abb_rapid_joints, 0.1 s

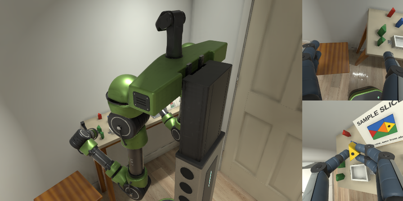R joints 17 -3 117 70 -62 89, 604 -232 978, 77 18 -61, -29 -75 -59, 9, tips 0 -13 145, 12 14 146, -12 12 146. L joints 10 -7 131 56 -94 67, 520 160 987, 74 -20 -65, -26 -97 0, 126, tips 0 75 145, 12 -74 147, -12 -74 147. Torso joints 603. Base. Camera -368 665 1791, 53 -68 -51, -80 -60 -3
T_ROB_R: MoveAbsJ [17.5,-2.9,117.1,69.6,-62.0,89.0], vmax, fine, tool0;
T_ROB_R: g_MoveTo 9.3;
T_ROB_R: Set_thumb [0.0,-13.4,144.7];
T_ROB_R: Set_index [11.5,13.7,146.4];
T_ROB_R: Set_middle [-11.5,12.3,145.6];
T_ROB_L: MoveAbsJ [10.0,-6.6,131.4,56.2,-93.9,66.9], vmax, fine, tool0;
T_ROB_L: g_MoveTo 126.1;
T_ROB_L: Set_thumb [0.0,75.2,145.4];
T_ROB_L: Set_index [11.5,-74.1,146.5];
T_ROB_L: Set_middle [-11.5,-74.0,146.5];
Set_torso [602.6];
Set_base [0.0,0.0,0.0];

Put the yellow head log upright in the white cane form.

T_ROB_R: MoveAbsJ [8.8,3.4,116.9,51.1,-77.8,108.0], vmax, fine, tool0;
T_ROB_R: g_MoveTo 0.0;
T_ROB_R: Set_thumb [0.0,-11.0,144.0];
T_ROB_R: Set_index [11.5,10.4,145.2];
T_ROB_R: Set_middle [-11.5,10.1,144.7];
T_ROB_L: Set_middle [-11.5,-74.1,146.5];
